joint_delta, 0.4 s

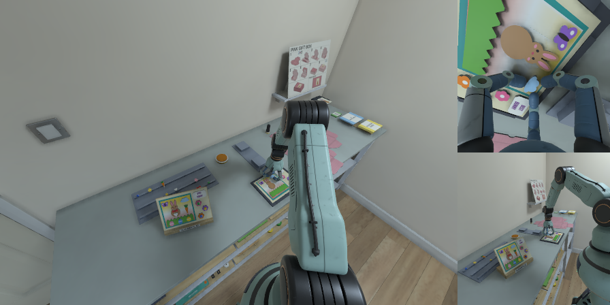R joints 41 55 87 5 36 -44, 409 -379 12, -1 0 -100, 100 -2 -1, 27, tips 0 -22 132, 18 11 132, -18 11 133. Torso joints 311. Base. Camera 38 164 769, 60 -41 -68, -56 -83 0

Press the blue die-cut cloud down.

R500491503499506500501t500500500i500500500m500500500 B500500500
